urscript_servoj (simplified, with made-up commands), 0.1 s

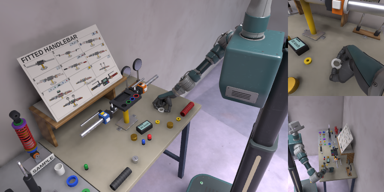R joints 34 57 -86 102 -10 -20 116, 430 -116 -3, 0 53 -85, 100 0 0, 20, tips 17 22 106, 17 70 108, 6 44 67, -10 41 60, -21 41 54. Torso joints 769. Base. Camera 14 817 924, 38 -68 -62, -88 -46 -3
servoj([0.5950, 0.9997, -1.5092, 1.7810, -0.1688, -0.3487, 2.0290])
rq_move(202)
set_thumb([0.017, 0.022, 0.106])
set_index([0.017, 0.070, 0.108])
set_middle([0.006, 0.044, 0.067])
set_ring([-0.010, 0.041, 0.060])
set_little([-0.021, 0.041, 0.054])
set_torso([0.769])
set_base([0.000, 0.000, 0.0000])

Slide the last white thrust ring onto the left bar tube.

servoj([0.6071, 1.0159, -1.5159, 1.8054, -0.1558, -0.3600, 2.0199])
rq_move(242)
set_thumb([0.017, 0.024, 0.106])
set_index([0.018, 0.067, 0.107])
set_ring([-0.010, 0.040, 0.060])
set_little([-0.021, 0.041, 0.053])
set_base([0.000, 0.000, 0.0002])
